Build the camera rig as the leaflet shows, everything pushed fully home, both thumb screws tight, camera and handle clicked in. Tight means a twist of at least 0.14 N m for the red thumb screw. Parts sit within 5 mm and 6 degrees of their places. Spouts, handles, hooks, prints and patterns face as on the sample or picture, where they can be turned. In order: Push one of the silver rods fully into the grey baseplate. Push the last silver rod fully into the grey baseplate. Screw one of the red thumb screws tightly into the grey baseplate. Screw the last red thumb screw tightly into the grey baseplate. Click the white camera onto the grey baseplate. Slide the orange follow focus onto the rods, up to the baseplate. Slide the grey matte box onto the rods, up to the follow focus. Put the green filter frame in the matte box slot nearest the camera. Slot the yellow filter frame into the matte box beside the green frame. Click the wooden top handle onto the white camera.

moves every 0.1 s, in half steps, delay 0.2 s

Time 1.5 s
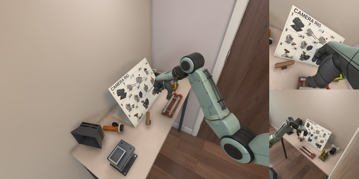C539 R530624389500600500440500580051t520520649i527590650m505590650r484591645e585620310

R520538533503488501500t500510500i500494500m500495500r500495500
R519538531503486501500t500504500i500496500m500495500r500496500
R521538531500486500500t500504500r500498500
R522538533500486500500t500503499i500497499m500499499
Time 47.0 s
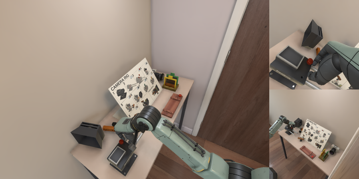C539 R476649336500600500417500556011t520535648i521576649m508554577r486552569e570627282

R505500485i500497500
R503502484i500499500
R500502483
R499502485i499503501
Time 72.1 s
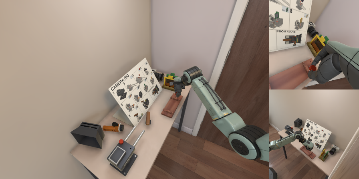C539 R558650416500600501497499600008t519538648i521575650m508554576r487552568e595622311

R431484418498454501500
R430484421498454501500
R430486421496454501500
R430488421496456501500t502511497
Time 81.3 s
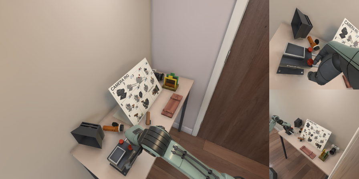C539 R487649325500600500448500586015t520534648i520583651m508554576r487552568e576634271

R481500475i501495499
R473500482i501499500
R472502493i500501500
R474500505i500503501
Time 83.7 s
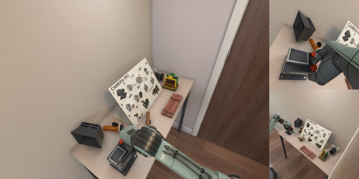C539 R481649325500600500448500585015t520534648i520582650m508553579r487551570e571631272

R513500502i501494499
R513500500i501493499
R511500496i501493499
R513500493
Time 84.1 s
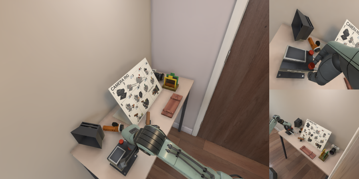C539 R483649327500600500448500585015t520534648i520582651m508553579r487551570e573632272

R512500492i501493498
R509500490i501492498
R507500489
R505500485i501493498
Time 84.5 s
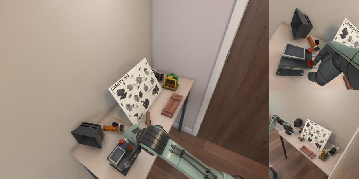C539 R486649326500600500448500586014t520534648i520580650m508553579r487551570e575633271

R505500483i502493498
R503500484
R498498484i501494499
R495500485
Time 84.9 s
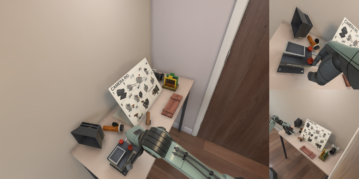C539 R488649324500600500448500586013t520534648i521578649m508553579r487551570e576634270

R495500485i501496500
R492500484
R490500484i501500500
R490502489i500503501
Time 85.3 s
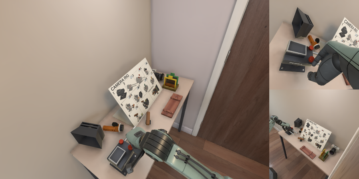C539 R488649322500600500449500586011t520534648i521574649m508553579r487551570e576635269

R490502491i500504501
R491500493i500505501
R490500495i500506501
R486500496i499507501
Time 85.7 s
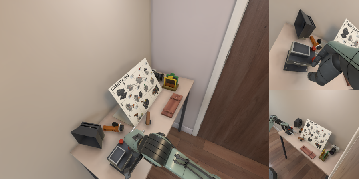C539 R486649319500600500448500585010t520534648i522573649m508553579r487551570e576634268

R487502498
R489502500i499507501
R488502502i499508502
R487502507i499508502
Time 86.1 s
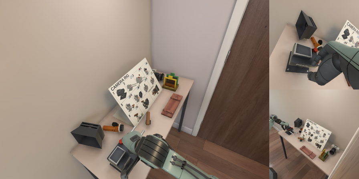C539 R484649318500600500448500585011t520534648i522575649m508553579r487551570e574634268

R490502508i499508502
R491500510
R491500512
R494500513
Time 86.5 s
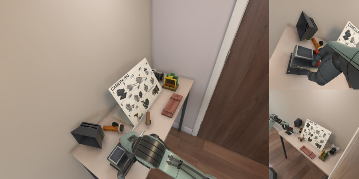C539 R482649318500600500448500585012t520534648i521577650m508553579r487551570e572633269

R496500512i499502500
R498500511i499501499
R500500513
R501500515i499501500
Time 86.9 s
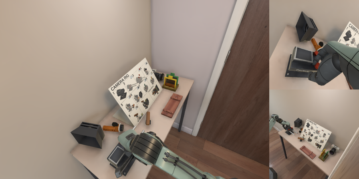C539 R480649320500600500448500585014t520534648i521581651m508553579r487551570e571632270

R503500514i499500500
R505498513i499499500
R507498513i499499500
R508500512i499498500
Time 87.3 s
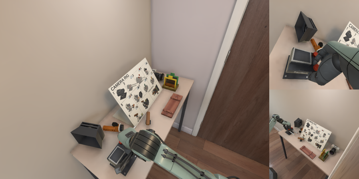C539 R479649323500600500448500585014t520534648i521581650m508553579r487551570e570631271

R510500509i500497500
R512500509i500496499
R513500506
R512500504i501495499
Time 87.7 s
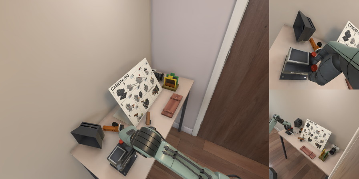C539 R481649325500600500448500585015t520534648i520582651m508553579r487551570e571631272

R513500502i501494499
R515500501
R514500497i501493499
R511500494i501493499
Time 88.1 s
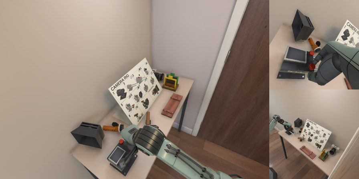C539 R482649326500600500448500585015t520534648i520582650m508553579r487551570e572632272

R510500492i501492498
R512500492i501491498
R511500490i502491498
R508500487i502491498
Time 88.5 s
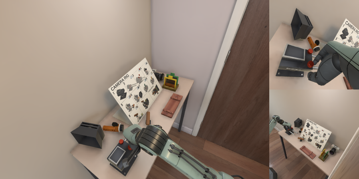C539 R485649326500600500448500586015t520534648i520582651m508553579r487551570e574633272

R505500485
R504500486i501494499
R501500485
R498500484
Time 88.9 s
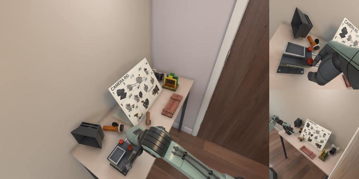C539 R487649325500600500448500586013t520534648i521578650m508553579r487551570e576634271

R498500482
R495500480
R493500481
R490500482
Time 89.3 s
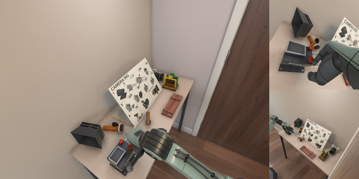C539 R488649323500600500449500586013t520534648i520579650m508553579r487551570e576634270

R490502489i500502500
R491500493i500505501
R494500494i499507501
R490500495i499507502
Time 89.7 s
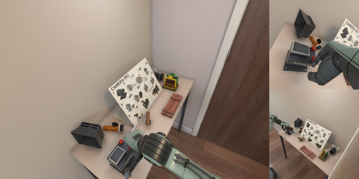C539 R487649319500600500448500585010t520534648i522572648m508553579r487551570e576634268

R489500498i499507502
R487502498i499507502
R487502500i499508501
R489502504i499508501
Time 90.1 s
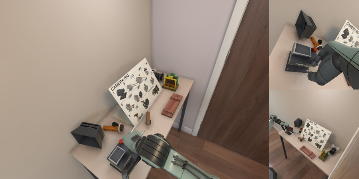C539 R485649318500600500448500585011t520534648i521575649m508553579r487551570e575634268

R489502506
R487502507i499509502
R489502510i499509502
R493500511
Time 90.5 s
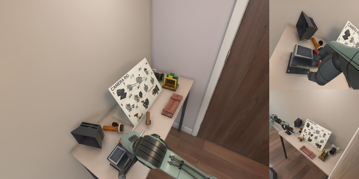C539 R482649318500600500448500585012t520534648i521576649m508553579r487551570e573633268

R496500512
R496500512i499504500
R496500514i499502500
R498500513i499501499
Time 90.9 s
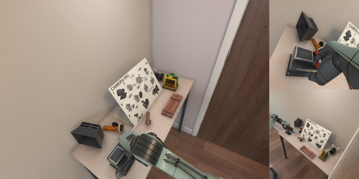C539 R480649320500600500448500585015t520534648i521582651m508553579r487551570e571632269

R503500514i499499499
R503500514
R504498511i500498500
R506498511i500498500
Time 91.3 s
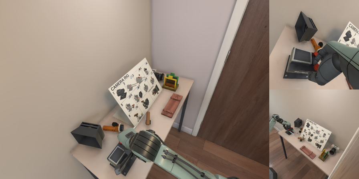C539 R480649322500600500448500585015t520534648i520583650m508553579r487551570e570631271

R508500512i500497500
R510500509i500496500
R509500507i500496500
R513500506i500495499
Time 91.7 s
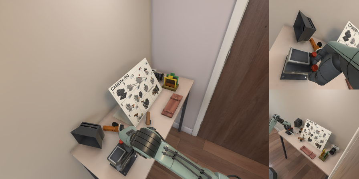C539 R480649325500600500448500585015t520534648i520582650m508553579r487551570e571631272

R514500504i501494499
R513500502i501494499
R513500500i501493498
R514500497
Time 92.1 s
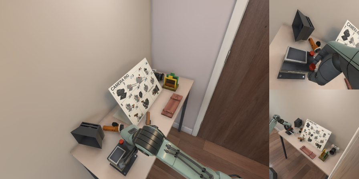C539 R482649326500600500448500585015t520534648i520582651m508553579r487551570e572632272

R513500493i501492498
R512500492
R512500492i501491498
R509500488
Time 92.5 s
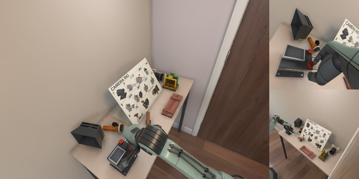C539 R485649327500600500448500585015t520534648i520581650m508553579r487551570e574633272

R508500487i501492499
R505500485
R503500484
R502500487i501498499
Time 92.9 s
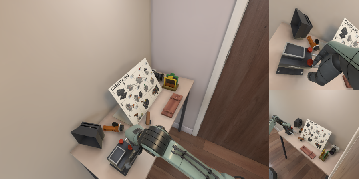C539 R487649325500600500448500586013t520533648i521577650m508553579r487551570e575634271

R499500485i501498499
R497500484
R496500482
R491500482
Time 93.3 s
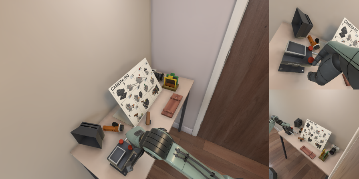C539 R488649323500600500449500586013t520534648i520578650m508553579r487551570e576634270

R487500481
R486502484i501499500
R488504489i500502501
R489502493i500503501
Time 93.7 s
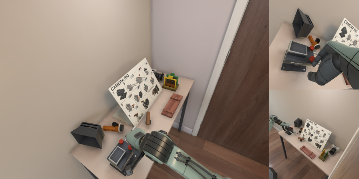C539 R488649320500600500449500586011t520534648i521573649m508553579r487551570e576634269

R490500497i500505501
R489500498i500505501
R489500498i499506502
R487502500i499507502
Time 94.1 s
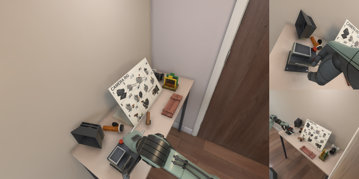C539 R485649318500600500448500585010t520534648i522573649m508553579r487551570e575634268

R488502502
R489502506i499507501
R490502508i499507501
R493500509
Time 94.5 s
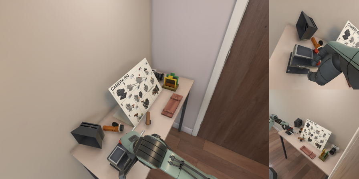C539 R483649318500600500448500585012t520534648i522576650m508553579r487551570e573633268

R493500511i498506501
R494500513i498506501
R495500510
R498500507
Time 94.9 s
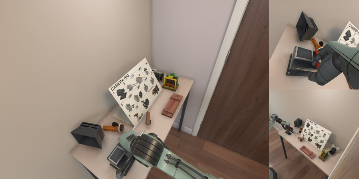C539 R480649319500600500448500585013t520534648i521579651m508553579r487551570e571632269

Ri499502500
hold
Ri500501499
R501500502
R495500498i500500499
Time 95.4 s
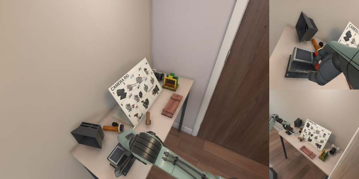C539 R480649321500600500448500585014t520534648i520581651m508553579r487551570e571631270

R490500495500496500500
R494500500500482500500i500499500m500500502r500499501
R502500506500466500500i500498501m500499506r500498505
R508498510500448500500m500500502r500498506
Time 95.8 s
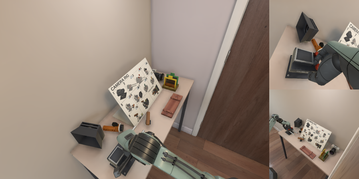C539 R478649320500600500447500585014t520534648i520581649m508553579r487551570e570631270

R509500514500438500500m500500503
R507500514498436501500m500500503
R505500515498434501500m500501504r500500502
R503500516498434501500m500500503r500500502
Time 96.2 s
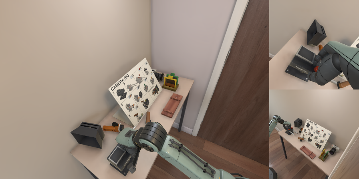C539 R479649322501600500420500560013t520534648i520579651m508553582r487548576e574632274

R503500516498436501500m499500503r500500502
R501500515501436502500i500499499
R500500511501440502500t500500501i501496500m500500503r500500502
R499500504498464501500t500503501i501495500m500500502
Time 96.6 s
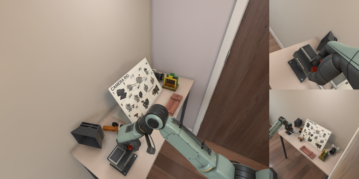C539 R480649326500600500401500513013t520534648i520579651m508553587r487548578e574630283

Rt500504500
Rt500505500i500496500
Rt500508498i501492498r500500499
Rt503522493i504478492m500500497r500500497
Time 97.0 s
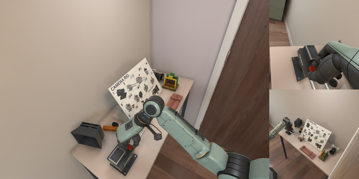C539 R480649327499600500401499485010t520535649i521575650m508552589r487548580e572626289

Rt504534486i506467484m500500496r500500496
Rt504534486r500500496
Rt505536485i506466484m500500496r500500497
Ri505465484m500500496r500500497
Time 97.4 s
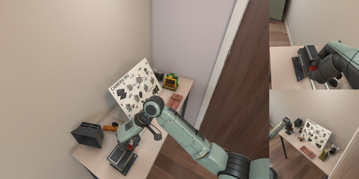C539 R480649327500600500401500485006t519537648i522573650m508553587r487548577e572626288

Rm500500496r500500497
R500500500502502499500t505531488i505470487m500500496r500501497
R500500500502516499500t504525491i504476490m500500496r500501497
R499500498499532498500t504526491i503475490r500501497
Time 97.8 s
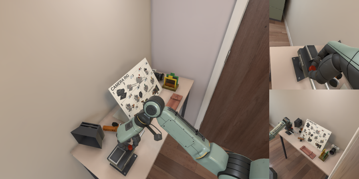C539 R480649327499600500401499486006t519538648i522572650m508553582r487548573e572626288

R499500498499546498500t505527490i503474489m500500497r500501497
R500500500502558499500t507526491i505475490m500501497
R500500500502562499500t508523493i504479492r500501498
R500500500500562500500t509525492i504476491m500501499r500502499
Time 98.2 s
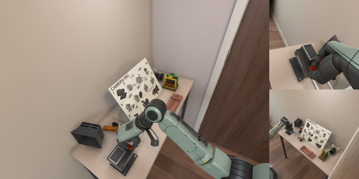C539 R480649327500600499400500508006t516537648i521572650m508553578r487550569e573629284

R500500500500562500500
R502500499502564499500t511526491
R502500499502564499500t512526491
R502500499502562499500
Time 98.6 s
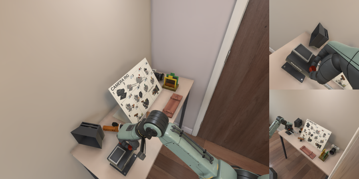C539 R480649327500600499412500548006t515538648i522572650m508554576r487552567e574631277

R502500499501562497500
R502500499499562498500t513525492i504478491
R502500499499550498500
R502500499501536497500
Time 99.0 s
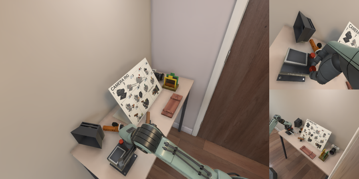C539 R480649327499600500450500587006t514538648i521572650m508554576r487552567e570630273

R501500497499520498500t515526491i503477491
Rt516528490i503476490
Rt516528490i502475490
R499500498500500500500t516528490i501474489
